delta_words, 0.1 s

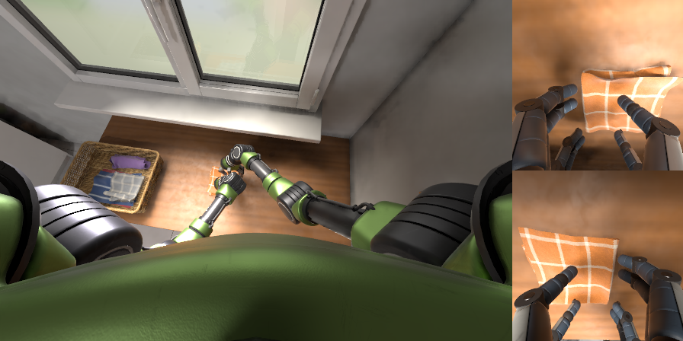R -125 962 353, 0 100 -7, 100 0 -2, 58, tips 0 -38 145, 12 37 146, -12 36 146. L -139 962 267, 7 99 9, -96 4 26, 57, tips 0 38 146, 12 -37 147, -12 -37 146. Base. Head 0 69. Camera 1012, 0 93 36, 100 0 0

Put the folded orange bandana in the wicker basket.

R down 1 away 2 tipaway 0 open 1t500500500i500500500m500500500 L away 3 tipaway 0 open 1t500501500i500500500m500500500
